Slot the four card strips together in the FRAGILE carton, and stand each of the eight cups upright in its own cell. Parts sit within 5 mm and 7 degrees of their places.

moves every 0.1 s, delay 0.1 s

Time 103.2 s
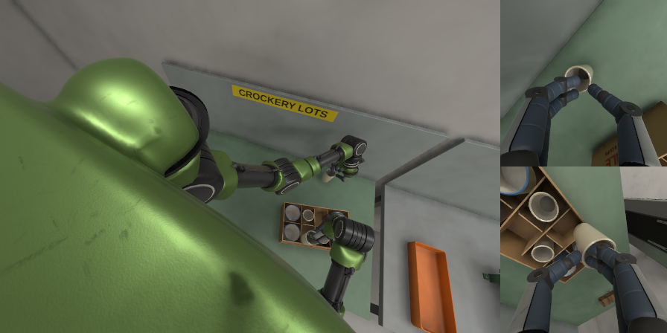C562 R568678273472595489438474426002t500490644i512508647m488509646e543653189 L614696348506597525534522409011t500515646i512487646m488486646e527629311

R510498513500495500500
hold
R500499500
hold
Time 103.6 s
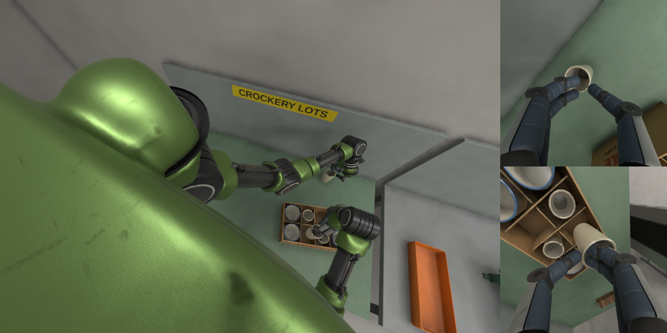C562 R572678278473595487442473423002t500490644i512508647m488509646e546654199 L614696349506596526534522409011t500515646i512487646m488486646e527629311

hold
R499504499501503500500 L499505500t500504500i500496500m500496500
R499511499501506501500 L499511500
R498522499 L498518499
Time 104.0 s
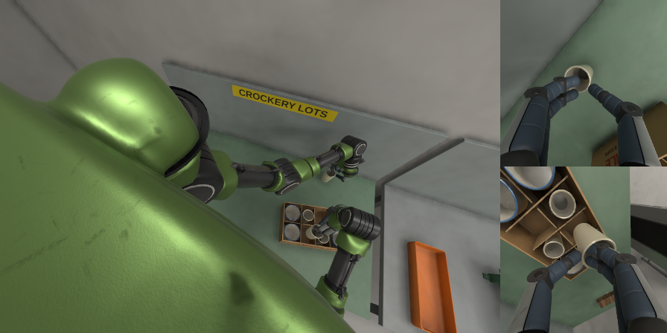C562 R572678278473595488441473424002t500490644i512508647m488509646e546654198 L614697349506596526534522409015t500517646i512485646m488485646e528629311

R498531499 L499522499
R499538499500502500500 L499522499
R499543499 L499520499
R499544499 L498515499
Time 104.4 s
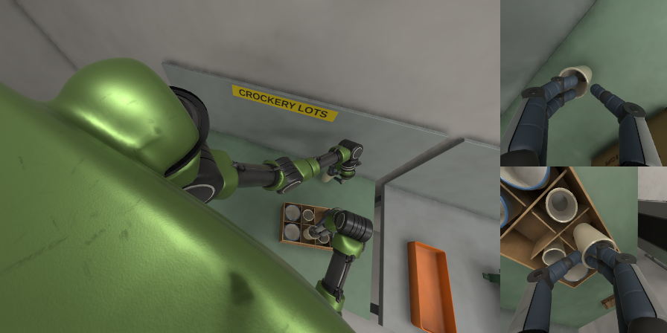C562 R572688278471595489438473426002t500490644i512508647m488509646e544654195 L614703349506596526534522409019t500519646i512483646m488482646e529628312

R499542499 L498510499
R499536499
R499529499 L499501500
R499522499
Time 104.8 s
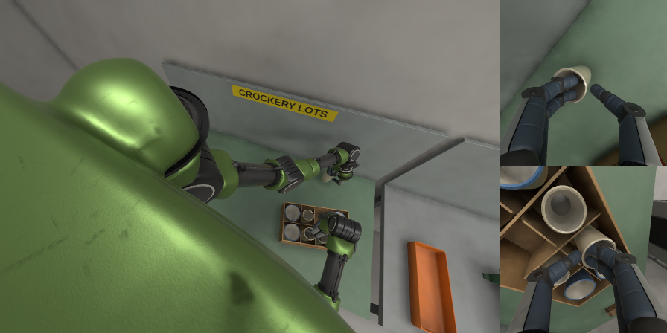C562 R572701278471595489438473426002t500490644i512508647m488509646e543653192 L614707349506596526534522409019t500519646i512483646m488482646e529627312

R499515499t500519491
R499509500
hold
hold
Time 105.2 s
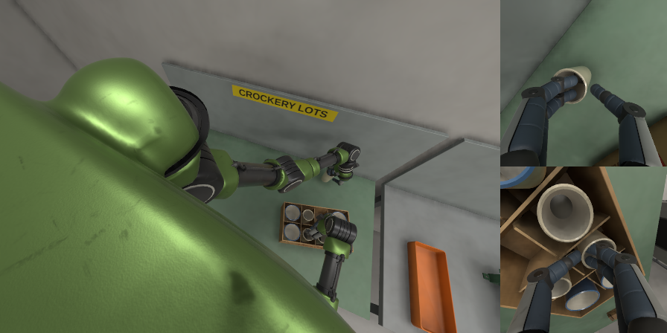C562 R572706278471595489438473426002t500490644i512508647m488509646e543653191 L614707349506596526534522409019t500519646i512483646m488482646e530627312

hold
R499494499
R499489499
R497489500501501500500
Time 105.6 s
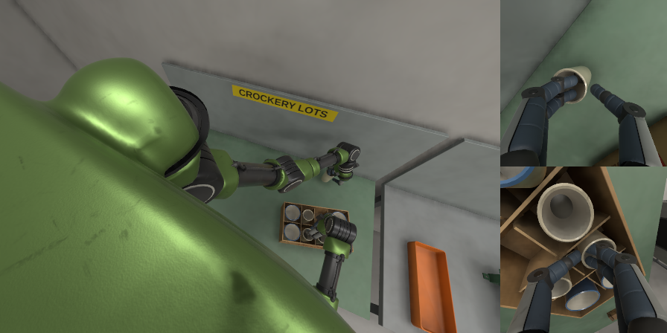C562 R572706278471595489438473426002t500490644i512508647m488509646e543653192 L614707349506596526534522409019t500519646i512483646m488482646e530627312

R496493500501502500500
R495501500
R496506500
R498508500
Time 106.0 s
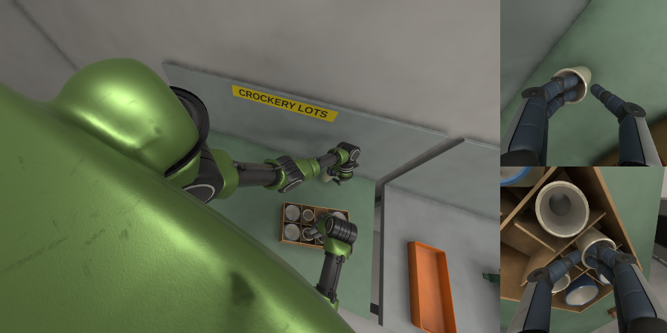C562 R571704278471595491437474427002t500490644i512508647m488509646e543653191 L614707349506596526534522409019t500519646i512483646m488482646e530627312

R499507499
hold
hold
hold
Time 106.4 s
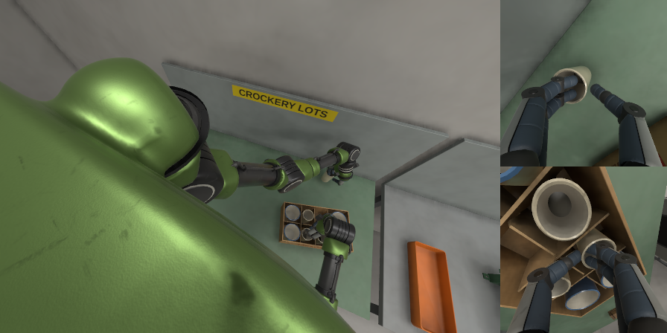C562 R571706278471595491437474427002t500490644i512508647m488509646e543653191 L614707349506596526534522409019t500519646i512483646m488482646e530627312

R499501499t500515493i500486493m500486493 Lt500495500i500504500m500504500
R499502500t500505498i500495498m500495498 Lt500494500i500505500m500505500
R499501500t500499500i500501500m500501500 Lt500494500i500505500
R499499499t500498500i500502500m500502500 Lt500494500i500505500m500505500
R498494499t500497500i500503500m500503500 Lt500494500i500505500m500505500
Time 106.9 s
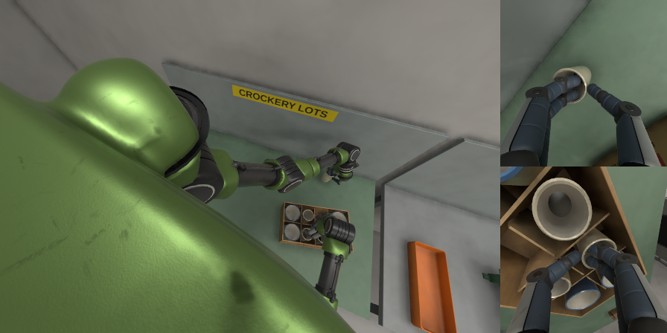C562 R571706278471595491437474427005t500488645i512510647m488510647e543653191 L614707349506596526534522409009t500513646i512487647m488487647e530627312

R499486499t500497500 Lt500500499i500505500m500501500
R501473499501501499500m500502500 Lt500495497i500503498m500504498
R506463498502504498500 Lt500486493i500509495m500510495
R519460494505511494500i500502500m500502500 Lt500478489i500514493m500515493
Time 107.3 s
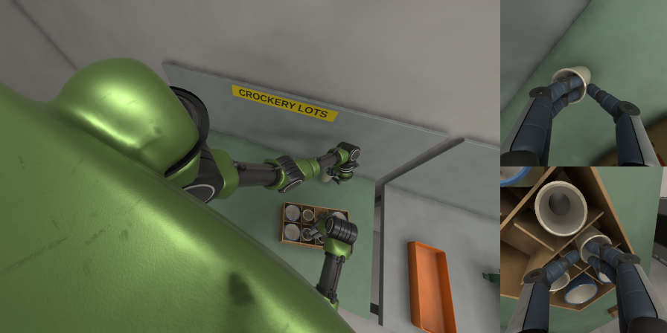C562 R571702278472595491436474427010t500485645i512512647m488513646e543653191 L614707349506596526534522409005t500511645i512490646m488489646e530627312

R534462489509518489500 L499499499t500483492i500511495m500512495
R548469485512525485500t500500501 Lt500485493i500512495
R557475482515530482500t500499501 L499497499
R563479481515533481500 L499490499
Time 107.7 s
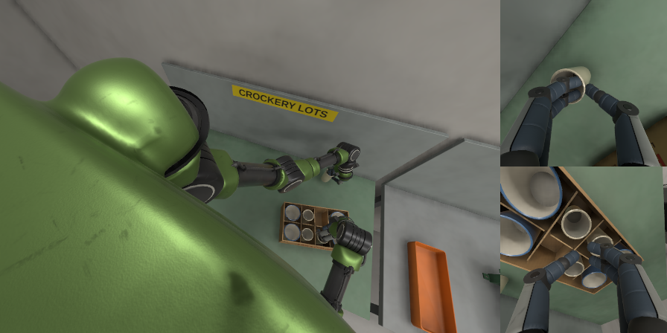C562 R582690275482598505421489440012t500485645i512514647m488515646e540652188 L614707349506596526534522409003t500509645i512490646m488489646e530627312

R567482480514535482500 L499481499
R572485480511537489500 L499465499
R576487480508538497500 L498450497
R578491480506537508500 L494438488t500483492i500514494m500514494
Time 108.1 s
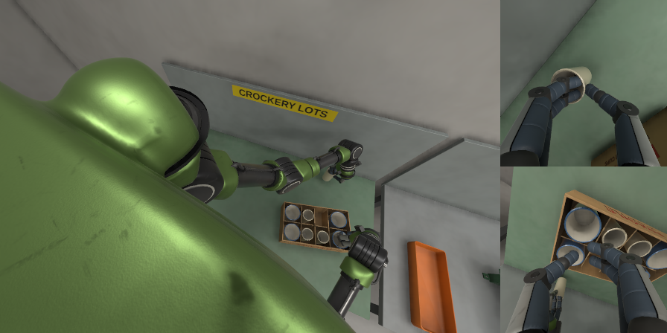C562 R604685270503597522404509473013t500484646i512514647m488515647e535651185 L614700349506596526534522409003t500509645i512490646m488489646e529628312

R576494481506534515500 L489434476500499501500t500481490i500516493m500516493
R566496482506529518500 L480445457501498501500t500479489i500517492m500518492
R553497485505522516500 L473461440502496501500
R533497489504514511500 L467478427502496501500
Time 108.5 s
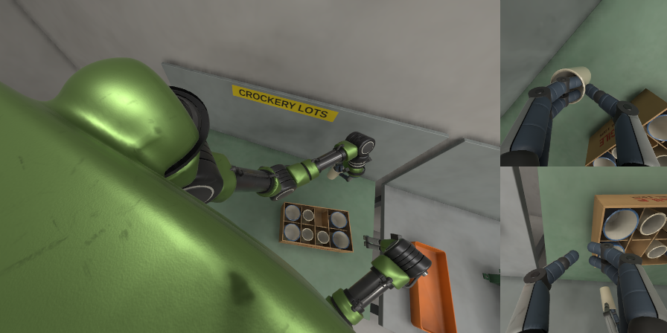C562 R627683265497596529401494509013t500484646i512514647m488515647e542654199 L611682340506596526535523409002t500509644i512490646m488489646e524633307

L465488421502495501500t500480489
R505498497 L464494420502496501500
L464497420501496501500
L465498423501496501500
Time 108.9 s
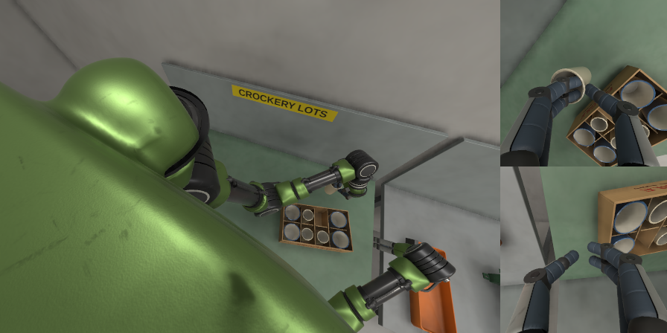C562 R633683263493595532402487517013t500484646i512514647m488515647e550654205 L601678317504596529539525412002t500509644i512490646m488489646e513643295

L467499427501496501500
L472499437501496501500
L477499449
L485499467
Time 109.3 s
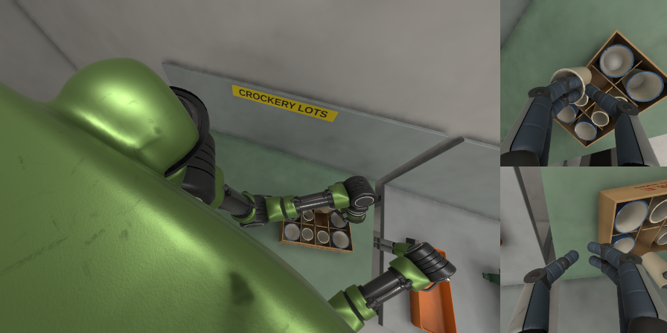C562 R633683263493595532402487517013t500484646i512514647m488515647e550654205 L591678294502595531543527414002t500509644i512490646m488489646e502649286

L492499483500499500500
L496499494
hold
hold
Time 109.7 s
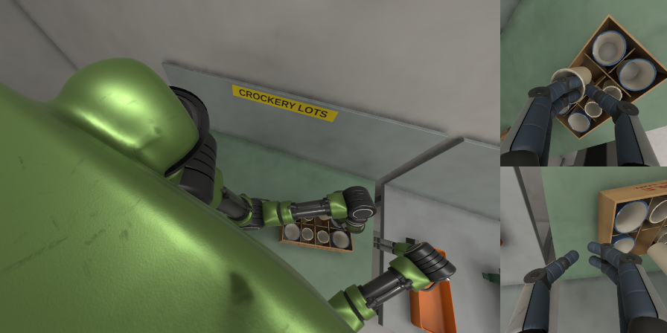C562 R633683263493595532402487517013t500484646i512514647m488515647e550654205 L589678288501595531544527414002t500509644i512490646m488489646e499650283

hold
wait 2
R498499500 Lt500481490i500518491
hold
hold
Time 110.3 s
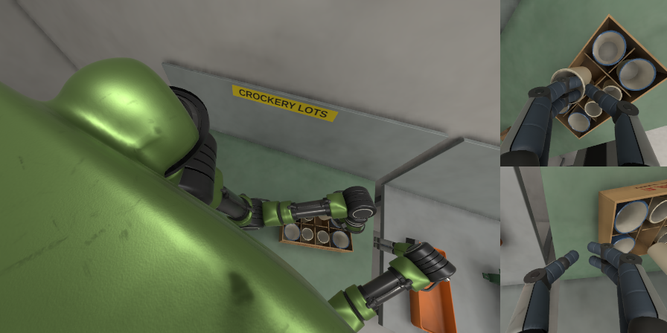C562 R633683263493595532402487517013t500484646i512514647m488515647e550654205 L589678288501595531544527414002t500509644i512490646m488489646e499650283

R498499500 L501505499
L502511499500501499500
L502522499
L500531499
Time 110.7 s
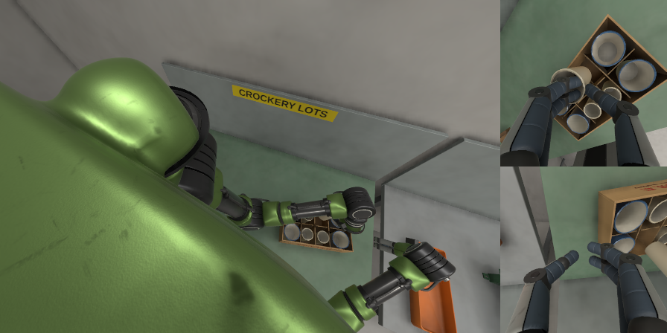C562 R633683263493595532402487517013t500484646i512514647m488515647e550654205 L589680288502595531544527414002t500509644i512490646m488489646e499650283

L499538499
L499543500
L499543500
L499542500
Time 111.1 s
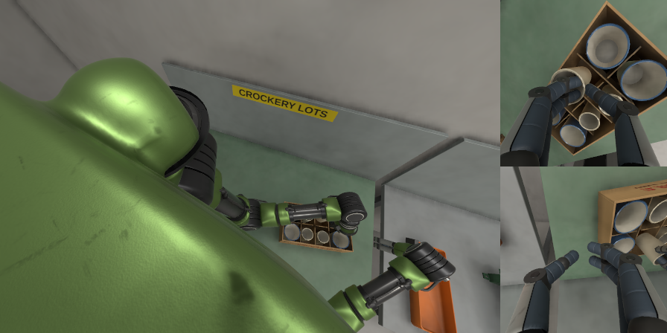C562 R633683263493595532402487517013t500484646i512514647m488515647e550654205 L590692288502595531543527414002t500509644i512490646m488489646e497650283

L498536500
L498530499
L498522500
L498515500
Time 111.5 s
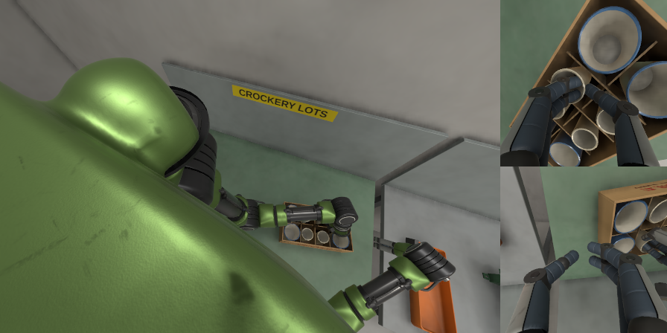C562 R633683263493595532402487517013t500484646i512514647m488515647e550654205 L590703288502595531543527414002t500509644i512490646m488489646e495651283

L499509500
hold
hold
hold
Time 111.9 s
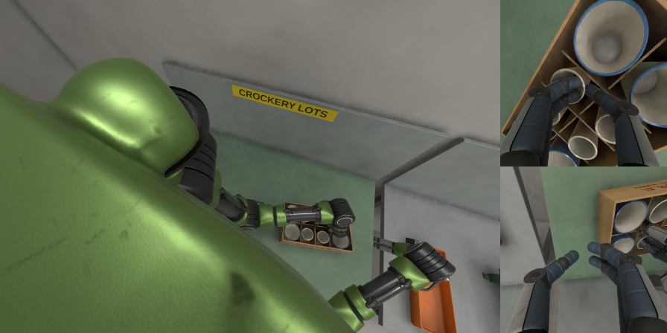C562 R633683263493595532402487517013t500484646i512514647m488515647e550654205 L590706288502595531543527414002t500509644i512490646m488489646e495651283

Lt500486494i500514494m500514494
L498501500t500495498i500505498m500505498
L498500500t500501500i500499500m500499500
L498499500t500502500i500498500m500498500
L499493500t500503500i500497500m500497500
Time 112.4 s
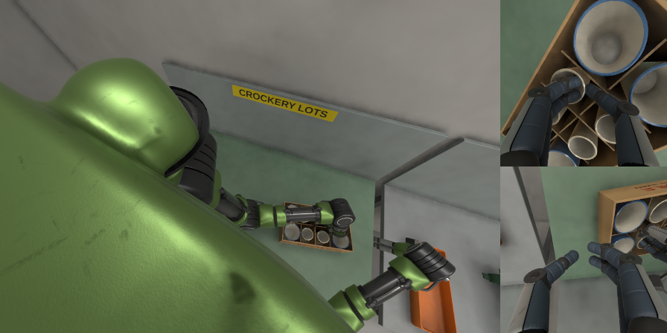C562 R633683263493595532402487517013t500484646i512514647m488515647e550654205 L590706288502595531543527414005t500510645i512489646m488488646e495651283

L499486500
L499474501499500499500
L498467503
L498472503t500502500m500501500
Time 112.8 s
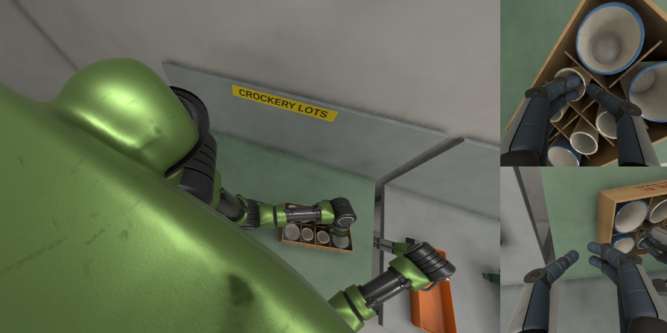C562 R633683263493595532402487517013t500484646i512514647m488515647e550654205 L590703288502595530543526414010t500513645i512486646m488485646e494651283

hold
L498493501i500499500m500501500
Lt500501500m500499500
Lm500499500
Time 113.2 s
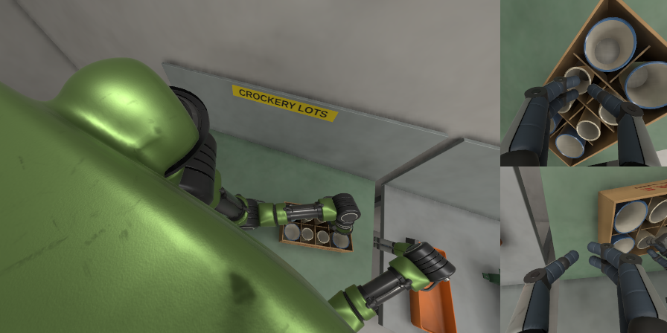C562 R633683263493595532402487517013t500484646i512514647m488515647e550654205 L590696289503595530543526414012t500515645i512486646m488486646e495651283

hold
Rt500496500i500504500m500504500 L498498501500500499500t500505500i500495500m500495500
Rt500488500i500513500m500512500 L496490511499500497500t500514500i500487500m500487500
Rt500480500i500520500m500520500 L493480524498500494500t500521500i500479500m500480500
Rt500476500i500524500m500525500 L489471542496500491500t500525500i500475500m500475500
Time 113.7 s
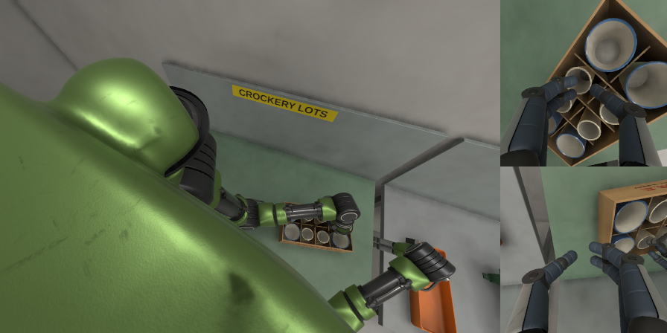C562 R633683263493595532402487517022t500480646i512519647m488519647e550654205 L589696290504595530544525414023t500521645i512481646m488480646e494651284

Rt500474500i500527500m500527500 L486465556495500488500t500526500i500473500m500473500
Rt500473500i500528500m500527500 L483465567495500486500t500527500i500473500m500472500
Rt500473499i500526499m500523500 L482466573495500486500t500527500i500475500m500475500
Rt500479500i500524499m500521500 L482471576498499490500t500522500i500477499m500477499
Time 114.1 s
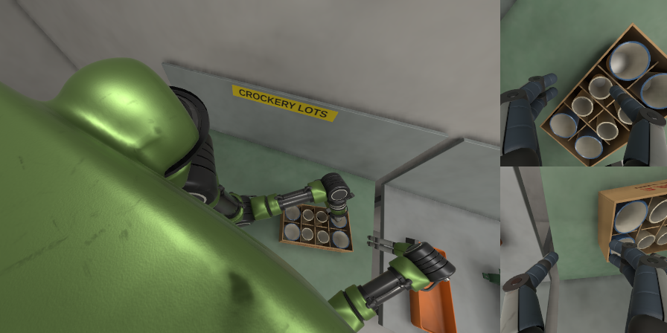C562 R633683263493595532402487517085t500448646i512550648m488550647e550654205 L586686305515596525546515412087t500553646i512449647m488449647e489652287

Rm500513500 L483475575500498495500
Rt500493499m500510499 L485480568502498500500
L487486556503498503500t500502500i500498500
L491491537
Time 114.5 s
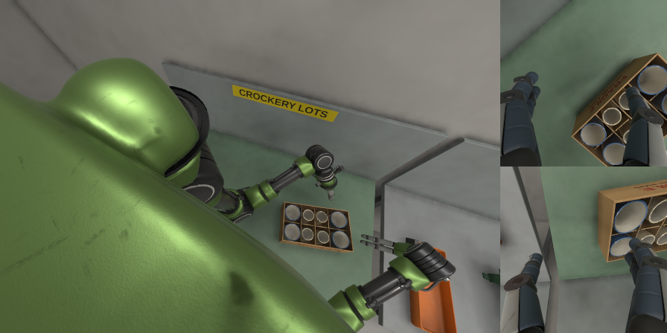C562 R633683263493595532402487517126t500427646i512574647m488572647e550654205 L582678328522595523548510413126t500574646i512426646m488426646e489652292

Rt500499500
L497497507
hold
hold
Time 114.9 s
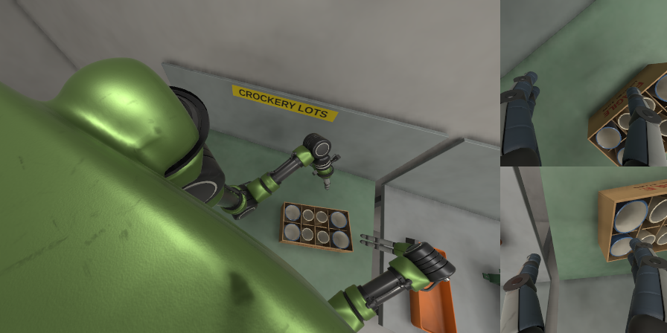C562 R633683263493595531402487517126t500425645i512574647m488575646e550654204 L579676337520595525549512413126t500575646i512426646m488426646e491651295

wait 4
R500500500
L500500499
hold
hold
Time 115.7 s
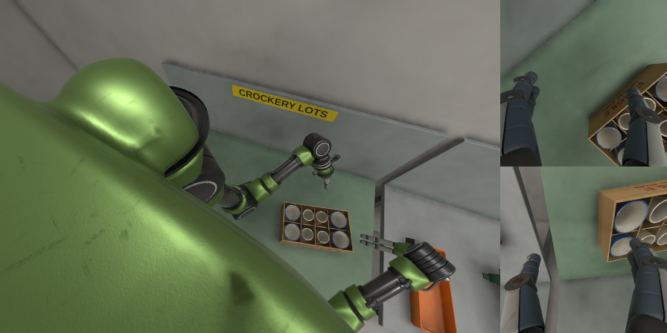C562 R633683263493595531402487517126t500425645i512574647m488575646e550654205 L579676337520595525549513414126t500575646i512426646m488426646e491651295

R499499499
hold
hold
R483500503498494494500t500508500i500492500m500491500
R467501508495488488500t500512500i500488500m500487500
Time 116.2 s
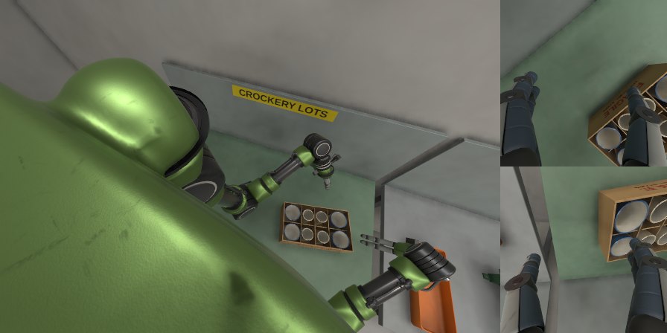C562 R633683263493595531402487517126t500425646i512574647m488574647e550654205 L580676337520595525549513414126t500575646i512426646m488426646e491651295

R446502513494479482500t500511500i500489500m500489500
R431504516494472479500t500511499i500490499m500489499
R422506518495467481500t500511500i500490500m500489500
R418509518496464487500t500511500i500489500m500488500
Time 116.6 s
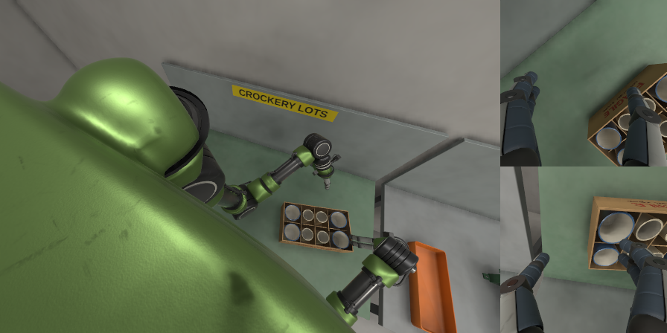C562 R618684267505597525400506495100t500441646i512558647m488557647e540653196 L579676337520595525549513414126t500575646i512426646m488426646e491651295

R419513519494463496500t500512500i500489500m500488500
R422516519492462504500t500511500i500489500m500488500 L500499500
R427518519488464512500t500511500i500489500m500488500
R433519518485466518500t500512500i500489500m500488500
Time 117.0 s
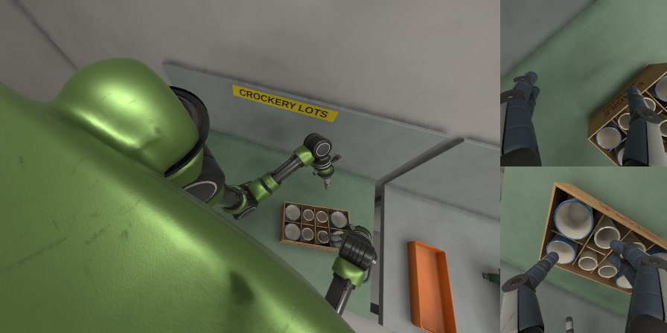C562 R593688273501598519410510457072t500455646i512545647m488543647e535650181 L580676338520595525549513414126t500575646i512426646m488426646e492651296

R441517516483470520500t500512500i500488500m500488500
R451515514484474519500t500512500i500488500m500488500
R467509509488482514500t500512500i500488500m500488500
Rt500513500i500487500m500488500
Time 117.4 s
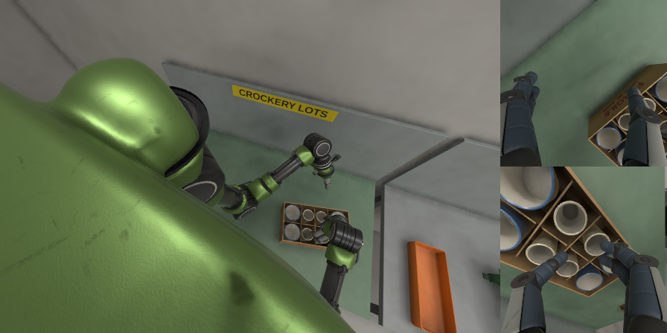C562 R574694277480598499429484431043t500469646i512531647m488529647e541652186 L580676337520595525549513414126t500575646i512426646m488426646e492651295

R492501501t500512500i500487500m500488500
Rt500504499i500497499m500497499
Rt500511496i500491497m500491497
Rt500503499i500497499m500498499
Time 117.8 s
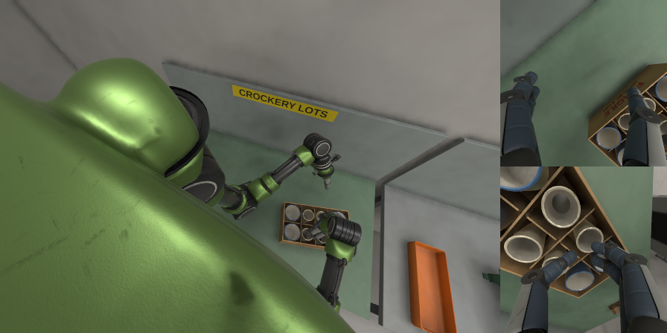C562 R571695278475597493434478428021t500481645i512520646m488518646e543653190 L580676337520595525549513414126t500575646i512426646m488426646e492651295

Rt500510497i500492498m500493498
Rt500514494i500488496m500489496
R500503499t500499501i500501501m500501501
R500509499t500501500i500498500m500498500
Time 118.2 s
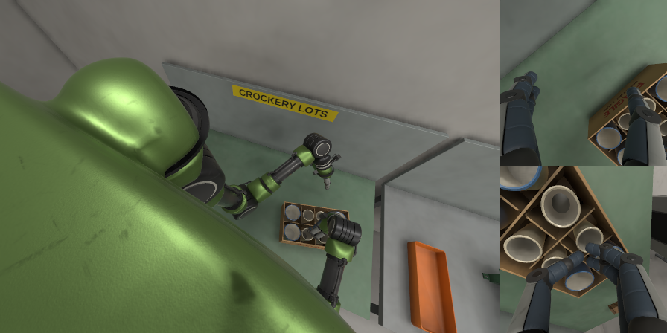C562 R571695278475597493434478428000t500494640i512509643m488509643e543653190 L580676337520595525549513414126t500575646i512426646m488426646e492651295

R499516498t500490505i500506503m500506503
R499522499
R499523499m500504502
R499522499
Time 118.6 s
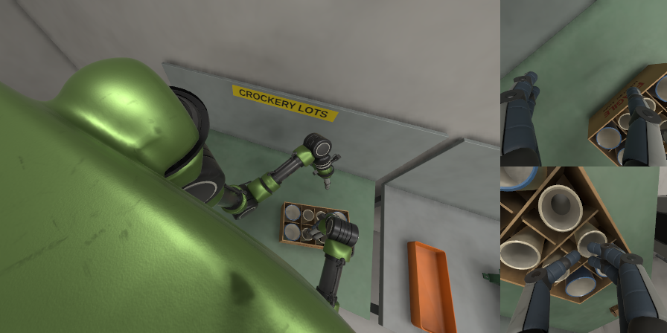C562 R571700278475597493434478428012t500485645i512514646m488514646e543653189 L580676337520595525549513414126t500575646i512426646m488426646e492651295

R499518499
R500513500
R500508499
hold
